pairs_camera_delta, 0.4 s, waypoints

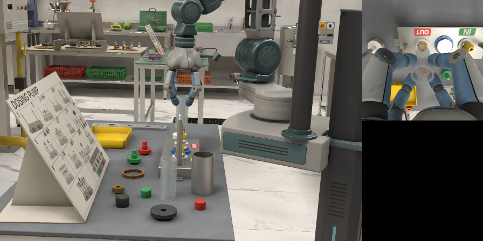R 4 -65 1470, -4 97 24, -74 13 -66, 33, tips 0 -26 157, 26 0 157, 0 26 157, -26 0 157. Base. Camera 463, 3 -97 -24

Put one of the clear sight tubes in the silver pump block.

position x=+0 y=+6 z=+1 rotation rx=-0.5 ry=+0.3 rz=-0.2 grip=-14 thumb thumb_x=+0 thumb_y=+9 thumb_z=-4 index index_x=-16 index_y=+0 index_z=-7 middle middle_x=+0 middle_y=-16 middle_z=-7 ring ring_x=+16 ring_y=+0 ring_z=-7 | base forward=+0 left=+0 turn_left=+0.0
